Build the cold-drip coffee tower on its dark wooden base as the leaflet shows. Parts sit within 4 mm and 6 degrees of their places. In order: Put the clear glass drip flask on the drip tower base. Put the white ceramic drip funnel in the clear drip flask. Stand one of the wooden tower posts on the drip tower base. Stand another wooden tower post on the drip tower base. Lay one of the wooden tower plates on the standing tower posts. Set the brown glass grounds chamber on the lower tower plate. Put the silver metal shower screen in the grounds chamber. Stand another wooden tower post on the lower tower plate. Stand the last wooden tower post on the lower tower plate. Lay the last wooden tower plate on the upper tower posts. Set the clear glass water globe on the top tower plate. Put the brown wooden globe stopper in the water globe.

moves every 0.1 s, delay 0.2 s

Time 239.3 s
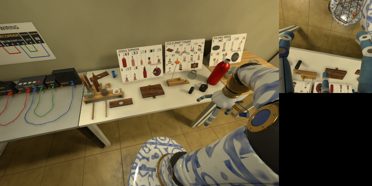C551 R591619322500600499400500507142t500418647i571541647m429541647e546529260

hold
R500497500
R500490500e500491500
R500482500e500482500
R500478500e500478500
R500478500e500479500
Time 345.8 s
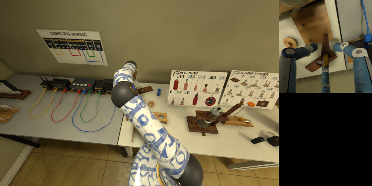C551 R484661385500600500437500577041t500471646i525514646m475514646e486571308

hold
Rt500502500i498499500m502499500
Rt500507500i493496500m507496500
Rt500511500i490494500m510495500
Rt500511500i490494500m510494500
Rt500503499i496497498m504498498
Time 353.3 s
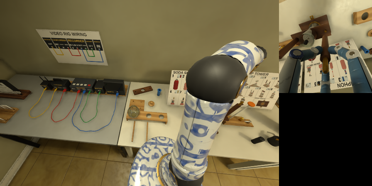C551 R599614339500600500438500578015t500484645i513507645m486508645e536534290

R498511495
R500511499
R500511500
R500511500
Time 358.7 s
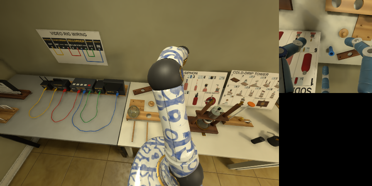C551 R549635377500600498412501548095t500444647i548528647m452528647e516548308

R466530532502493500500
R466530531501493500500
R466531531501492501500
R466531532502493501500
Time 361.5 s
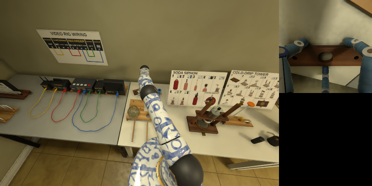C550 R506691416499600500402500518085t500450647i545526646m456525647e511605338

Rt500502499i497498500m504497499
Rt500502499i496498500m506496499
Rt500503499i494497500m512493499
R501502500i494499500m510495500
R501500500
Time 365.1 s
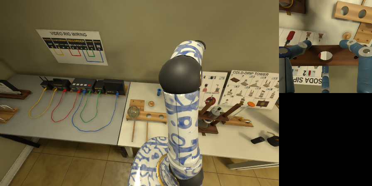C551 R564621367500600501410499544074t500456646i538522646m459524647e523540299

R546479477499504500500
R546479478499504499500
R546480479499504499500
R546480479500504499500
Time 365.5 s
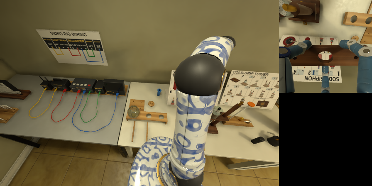C551 R585612356499600500413499549074t500456646i538522646m459524647e531537295

R547480480500504500500e519505509
R546481479500504500500e520507512
R542485481500504499500
R529498487500503499500
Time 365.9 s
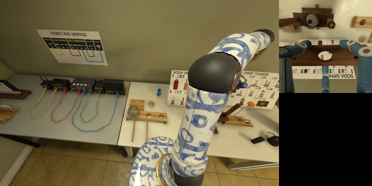C551 R605603348499600500416499555074t500456646i538522646m459524647e540538298

R515510493
R506510498
hold
hold
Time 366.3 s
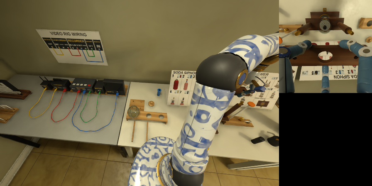C551 R616603343500600500418500557074t500456646i538522646m459524647e546540301

hold
R499502492
R499504484501500500500
R498505479
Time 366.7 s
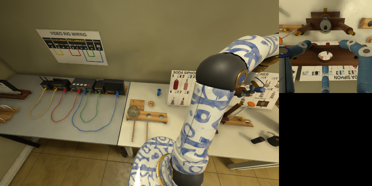C551 R617604343500600500418500557074t500456646i538522646m459524647e547540301

R498505480501500500500
R499506483501500500500
R499507486e497496492
R499508492
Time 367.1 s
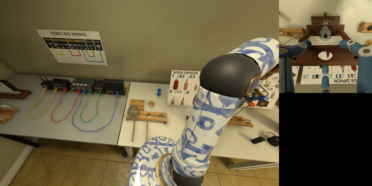C551 R616606334500600502418499557074t500456646i538522646m459524647e545536294

R500508498
R500507500
R500506500
R500504500
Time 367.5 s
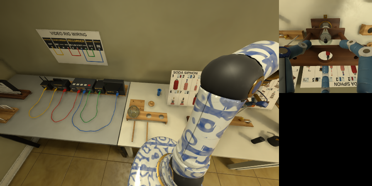C551 R616610331500600502418499557074t500456646i538522646m459524647e545535292

hold
hold
hold
R500506500
R500512500
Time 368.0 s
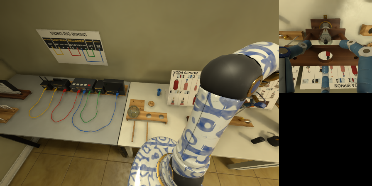C551 R616612331500600502418499557074t500456646i538522646m459524647e545536293

R500514500
R500512500
R500506500
hold
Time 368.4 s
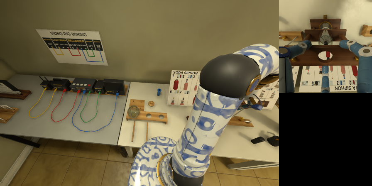C551 R616616331500600502418499557074t500456646i538522646m459524647e545536294

hold
R500501500t500501500i497500500m505498500
Rt500501500i500500501m501500500
Rt500499500i501501500m499500500
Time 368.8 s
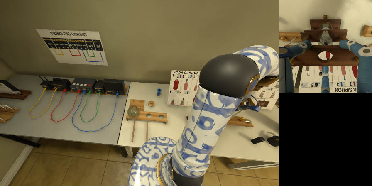C551 R616618331500600502418499557074t500456646i538521646m458524647e545536294

Rt500498500i502501500m499500500
Rt500497500i502502500m498501500
Rt500496500i503502500m498501500
Rt500490500i508505500m493504500
Rt500489500i509506500m493504500
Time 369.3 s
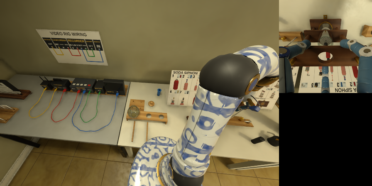C551 R616618331500600502418499557079t500454646i540522647m456525647e545536294

Rm496503500
hold
hold
hold
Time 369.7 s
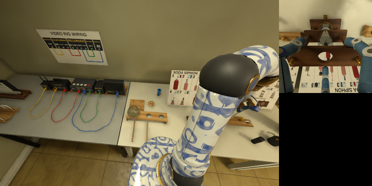C551 R616618331500600502418499557098t500443646i549528647m450529647e545536294

R500493500
R499482500
R492472499e494494487
R481467499e489491477
R467476499500501500500e488487463
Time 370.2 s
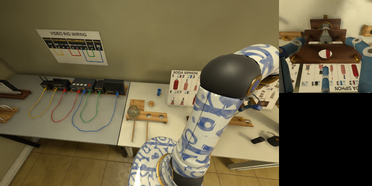C551 R616614331500600502418499557098t500443646i549528647m450529647e545536293

R456495498500502501500
R449511497499502502500
R448517498499502501500e539497430
R449517499e533503450
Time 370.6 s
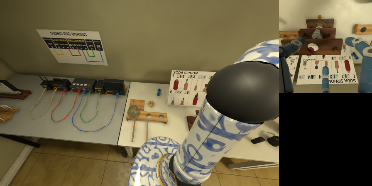C551 R603605331501600503419499559098t500443646i549528647m450529647e542530276

R448515500500501501500
R447516501500502501500
R448517501
R448517502500501501500
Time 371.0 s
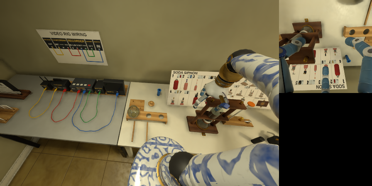C551 R580612330501600502420499560098t500443646i549528647m450529647e555530253

R448517504499502502500
R448517506
R449517507500501501500
R448517508500501501500
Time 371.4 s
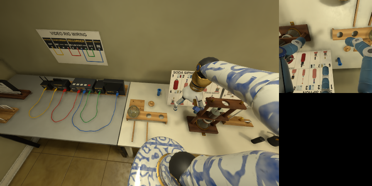C551 R557620330501600501422500563098t500443646i549528647m450529647e554530252

R449517509500502502500
R449517511
R450517513500501501500
R450518515499502501500
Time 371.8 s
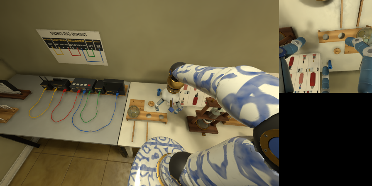C551 R535627333501600501424500565098t500443646i549528647m450529647e547529260

R450518517
R451517517500501502500
R451517517501502502500e464510524
R452518517
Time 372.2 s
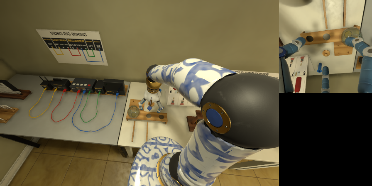C551 R513635339502600500425501566098t500443646i549528647m450529647e533530272

R454520516500501501500
R465521513
R480522508
R492517503
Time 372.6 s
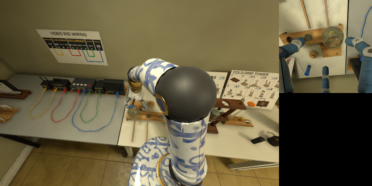C551 R492643345501600500427501568098t500443646i549528647m450529647e517535282

R499508501
R501502500500501501500
hold
hold
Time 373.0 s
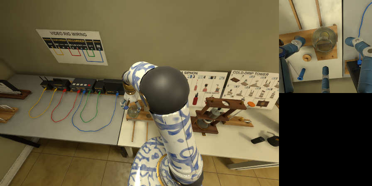C551 R487649347501600500427501568098t500443646i549528647m450529647e511538286

R502509500t500507500i495497500m504498500
R503518500t500513500i490494500m509495500
R502520500t500512500i490494500m510494500
R501517500t500499500i498499500m501499500
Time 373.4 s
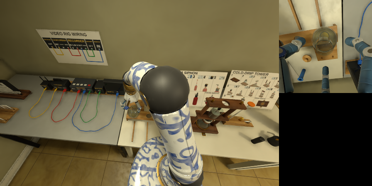C551 R487651347500600500428500569096t500444646i549528647m451529647e511539287

R501510500t500503500i493496499m506496499
Rt500502500i498499500m502499500
Rt500502500
Rt500505499i494497499m506496499
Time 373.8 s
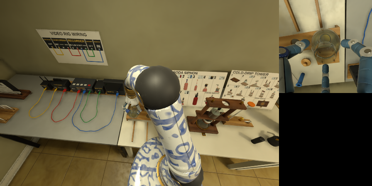C551 R488658347500600500428500569079t500452646i540523647m458524647e509541290

Rt500502500i497499500m503498500
Ri499499500m501499500
Rt500504501i497498501m504498501
Rm504498500
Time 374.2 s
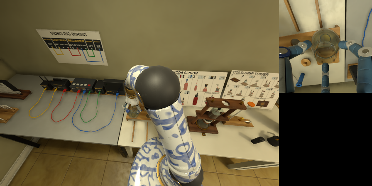C551 R488658347500600500428500569067t500457646i535520646m464521646e509541290

Rt500505500i496498500m505497500
Rt500505500i495497500m505497500
Rt500505500i495497500m505497500
Rt500505500m505497500
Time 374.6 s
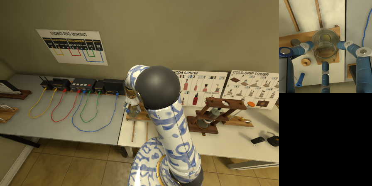C551 R488658347500600500428500569060t500461647i532519647m467519647e509541290

Rt500505500i496497500m505497500
Rt500505500i495497500m501500500
R500500499t500501499i498499499m502499499
Rt500507497i490495496m511494496
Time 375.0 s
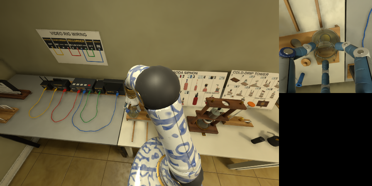C551 R488658347500600500428500569049t500468647i528516647m471516647e509541290

Rt500514495i482490492m520488492
Rt500518494i477487490m524486489
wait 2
R500490500
R500480500
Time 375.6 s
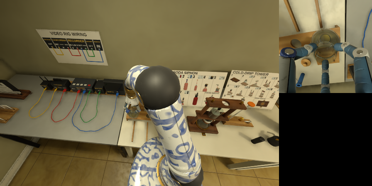C551 R488658347500600500428500569045t500470646i526515646m472515646e509541290

R500475500
R501474500
R504471500
R509468499
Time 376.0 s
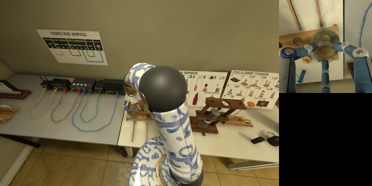C551 R487651347500600500428500569045t500470646i526515646m472515646e512539287

R523468497
R537469495
R545469495
R547470494500501499500
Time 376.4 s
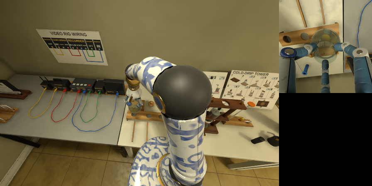C551 R493638347500600500427500569045t500470646i526515646m472515646e520534281

R547471494m524488490
R547471494
R547471495
R547471495
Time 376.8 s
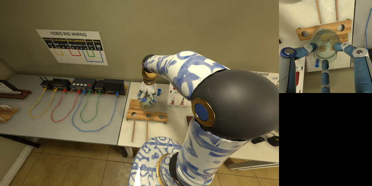C551 R512625345499600501428499569045t500470646i526515646m472515646e533530272

R547471494
R547471494
R547471495e515500489
R547471495
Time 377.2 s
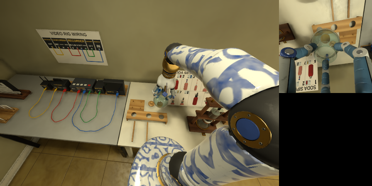C551 R533612343499600501428499569045t500470646i527515646m473516646e543529264

R546471495499501499500
R547470494
R547470495
R547471495
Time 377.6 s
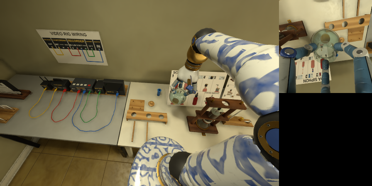C551 R553599341499600500428499570045t500470646i527515646m473516646e549529259

R546471495
R546471495
R546471495
R546471494
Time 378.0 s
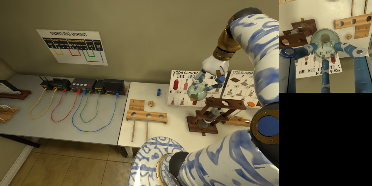C551 R574586338499600500429499570045t500470646i527515646m473516646e547529262

R546471494500501499500
R547473495
R547481495
R546492495
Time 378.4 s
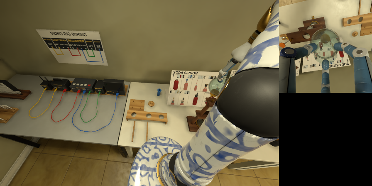C551 R594573336499600500429499570045t500470646i527515646m473516646e543530277

R536511496
R523526497
R511528499e496501503
R504524500e493500501
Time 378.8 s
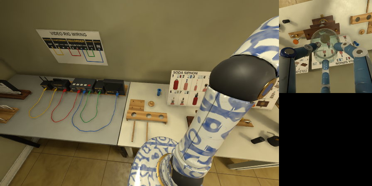C551 R613571335499600500429499571045t500470646i527515646m473516646e550536292

R500513501e495499498
R499503500
hold
hold
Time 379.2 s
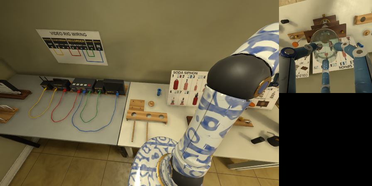C551 R616581334499600500429499571045t500470646i527515646m473516646e549536293

R500504500
R499510499
R499511499i477488489m522487490
R499510500
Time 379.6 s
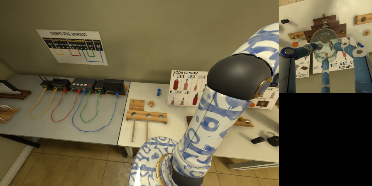C551 R616581334500600500429499571045t500470646i527515646m473516646e548536293

R500511500
R500513500
R500514500
R500514500
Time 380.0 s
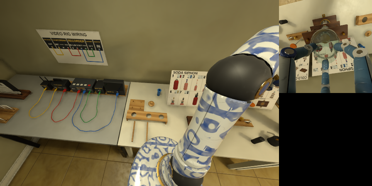C551 R616587334499600500429499571045t500470646i526515646m473515646e547535292

R500514500
R500513500
R500507500
hold
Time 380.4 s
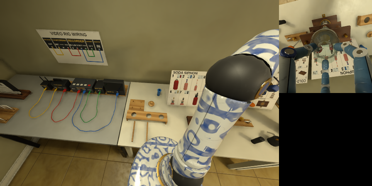C551 R616594334499600500429499571045t500469646i526515646m473515646e547535291

hold
R500501500t500513496i483491493m518491493
Rt500504499i494497498m506497498
Rt500499500i501500500m499500500
Rt500499500i501500500m499500500
Rt500498500i501501500m499501500
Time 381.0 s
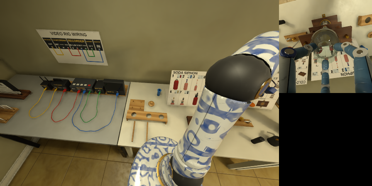C551 R616595334500600500429500571047t500468646i527516646m471516647e547535291

Rt500498500i502501500m499501500
Rt500494500i505503500m496503500
Rt500491500i508505500m493504500
Rt500493500
hold
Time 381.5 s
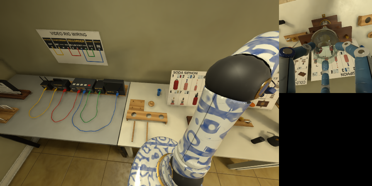C551 R616596334500600500429499571053t500465646i530517646m469517647e547535291

Rm499501500
hold
R500498500
R500488500
R499476500
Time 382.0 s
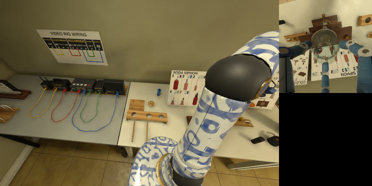C551 R616596334500600500429500571067t500458646i536521646m464521647e547535291

R493465501e500500500
R485463503500501500500
R471483507
R459508510500501501500
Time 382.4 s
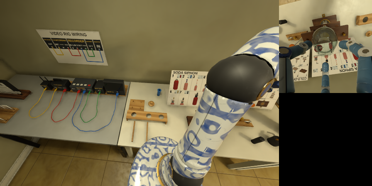C551 R615586334500600501429500571067t500458646i536521646m464521647e547535291

R455524512500502501500
R456530512
R458532512500501501500
R459533512
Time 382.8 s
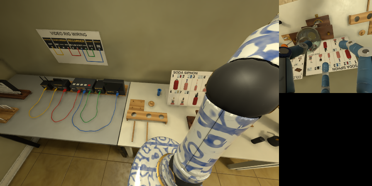C551 R599586338500600501431500572067t500458646i536521646m464521647e542531280

R459533514500501500500
R459532515
R459533516500501501500
R460533517e485502512
